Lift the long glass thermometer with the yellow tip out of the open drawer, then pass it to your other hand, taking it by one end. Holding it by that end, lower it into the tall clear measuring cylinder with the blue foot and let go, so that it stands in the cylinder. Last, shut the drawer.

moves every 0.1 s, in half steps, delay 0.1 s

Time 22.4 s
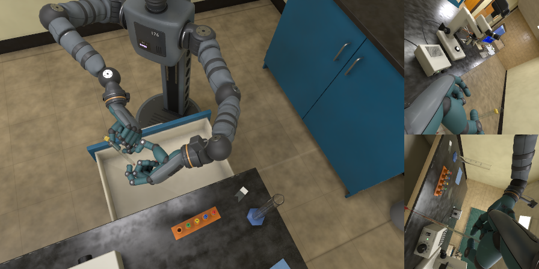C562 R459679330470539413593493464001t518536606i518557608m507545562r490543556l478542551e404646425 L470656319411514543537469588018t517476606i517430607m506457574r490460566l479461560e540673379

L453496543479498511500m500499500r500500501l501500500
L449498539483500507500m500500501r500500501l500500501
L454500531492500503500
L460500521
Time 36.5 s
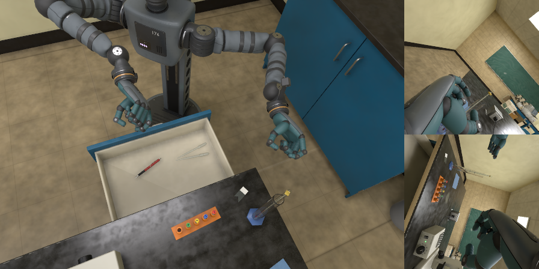C562 R465673345470539413593493464017t517524606i517570607m506543574r490540566l479539560e402639431 L574670328452507413412498548018t517476607i517430608m506457574r490460566l479461560e586678447

L478510495501506488500t500495500i500505500
L455524485502512474500
L432538475505520462500
L416548468507526452500i500505500
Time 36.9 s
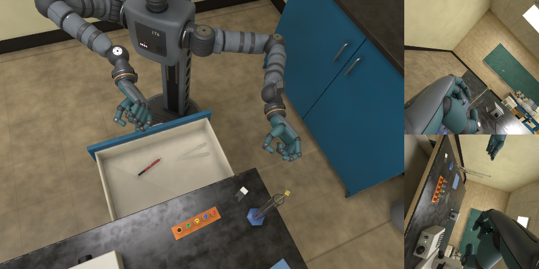C562 R465673345470539413593493464017t517524606i517570607m506543574r490540566l479539560e402639431 L567674326448515416416509554012t517473607i517434608m506457574r490460566l479461560e586678442

L410552466508528446500t500499500i500505500
L408550468506530444500t500498500
L408550468506530444500t500497500i500505500
L408548468506528444500t500496500i500505500
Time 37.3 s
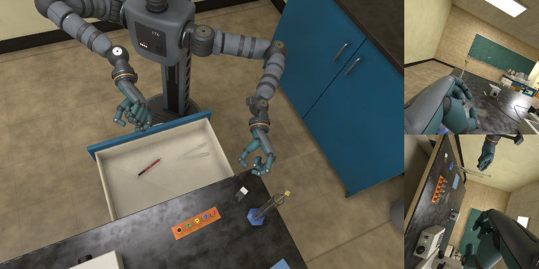C562 R465673345470539413593493464017t517524606i517570607m506543574r490540566l479539560e402639431 L547687318442542430440536571008t517470607i518439608m507457574r490460566l479461560e584675429

L406548473506528442500i501505500
L403548481504528442500t501497500i501505500
L398548491502528442500t501497500i501505500
L394548503498528440500t500497500i500505500
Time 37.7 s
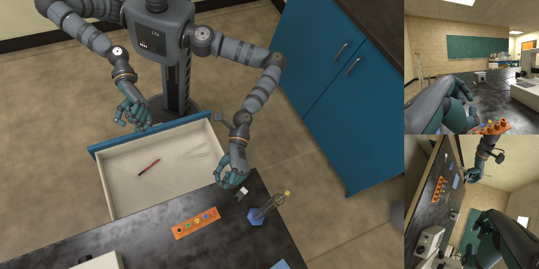C562 R465673345470539413593493464017t517524606i517570607m506543574r490540566l479539560e402639431 L526700313453568444477552582001t518466607i519444608m507457574r490460566l479461560e579676414

L391546517494528439500t500497500
L390542529490526441500t500496500
L391540543488526445500
L394538553486526447500t500495499
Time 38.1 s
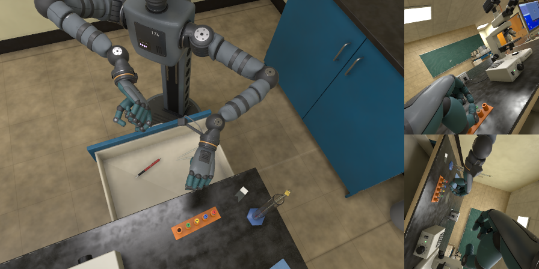C562 R465673345470539413593493464017t517524606i517570607m506543574r490540566l479539560e402639431 L503710317477582448519557580000t518463607i519448608m507457574r490460566l479461560e571681402

L398534561484526447500t499495499e450518446
L399530569481526449500t500499499i501502499e444516446
L405526576479524452500t500498498i501504498m500500498r500500498l500500498
L408526580479524454500m500500497r500500497l501500497
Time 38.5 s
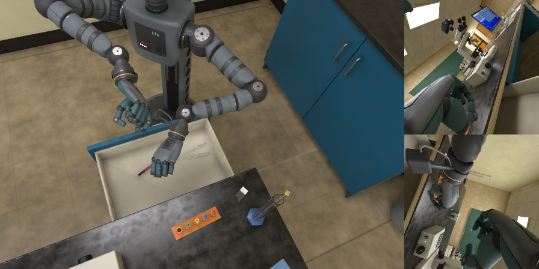C562 R465673345470539413593493464017t517524606i517570607m506543574r490540566l479539560e402639431 L481718331498579439556551565000t517460607i519448608m507457574r490460566l479461560e560685390

L412524584479524456500m500500497r500500497
L416524588477524458500m500500497r500500497l501499498e411524456
L418526591475524458500m500500497r500499498l500499498e398524461
L418526589475524458500r500499498e388528470
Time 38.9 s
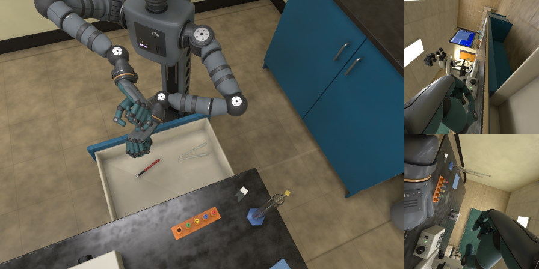C562 R465673345470539413593493464017t517524606i517570607m506543574r490540566l479539560e402639431 L462723349510565425581538544000t517460606i520449608m507457570r490460562l479461557e540691381

L420534589477524458500e383530482
L422542587479522460500e380532494
L424552583480522465500t500498499i500502499m500499499e383536510
L428562579480522467500e392538523
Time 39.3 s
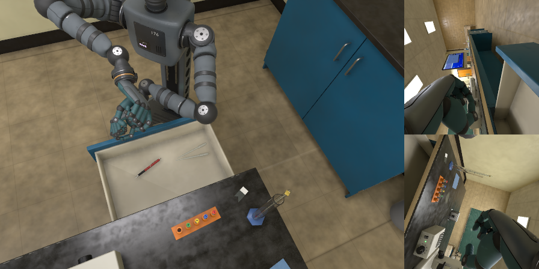C562 R465673345470539413593493464017t517524606i517570607m506543574r490540566l479539560e402639431 L445731367513547413596516523000t517460606i520449608m507457569r490459561l479460555e513699379

L435574572482518469500t500499499e409548536
L444584562486516473500e440576552
L457596549489512481500i501501499e468580556
L472604534493510487500e484570555
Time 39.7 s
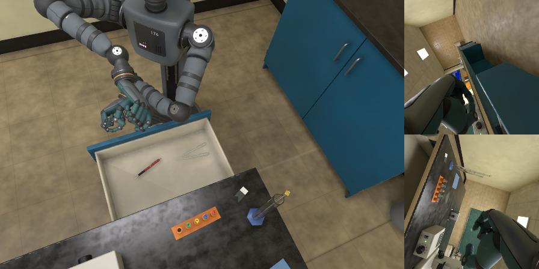C562 R464673345470539413593493464017t517524606i517570607m506543574r490540566l479539560e403639431 L431748382511532406599496510000t517461606i519449608m507456568r490459561l479460555e498713390

L485590519497506492500e501554546
L495568508
L500536502500502500500i500502499
hold
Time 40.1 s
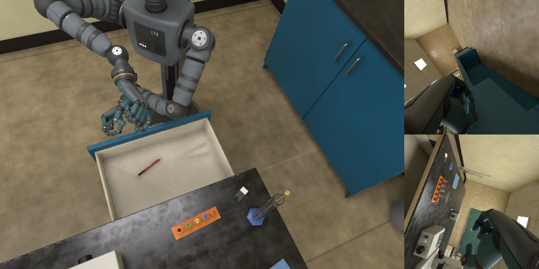C562 R464672345470539413593493464017t517524606i517570607m506543574r490540566l479539560e402639431 L428765385509529405599490507000t517461606i520449608m507456568r490459561l479460555e497722398

hold
L502500500
L502500498
L507500486
